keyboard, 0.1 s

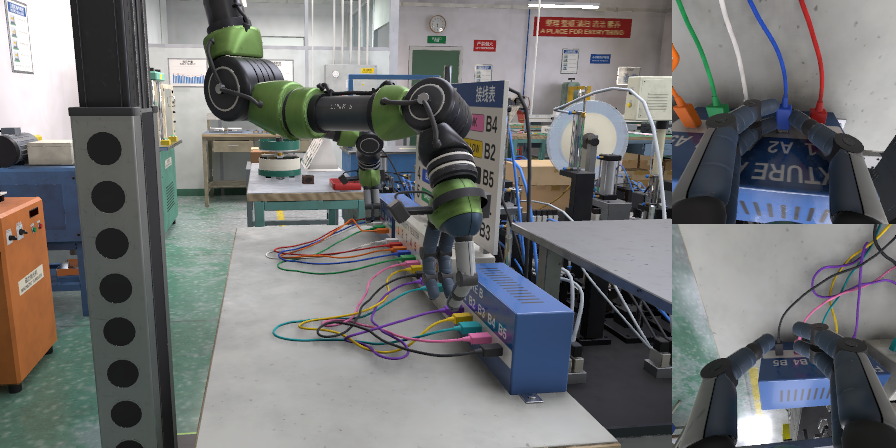R 147 249 709, -1 100 9, -24 -9 97, 19, tips 0 -19 145, 12 18 147, -12 17 147. L 100 326 1536, 7 99 -8, -3 8 100, 9, tips 0 13 144, 12 -13 146, -12 -13 146. Base. Camera 383, 0 22 98, 100 0 0

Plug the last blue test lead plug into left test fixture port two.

L> d1 x9
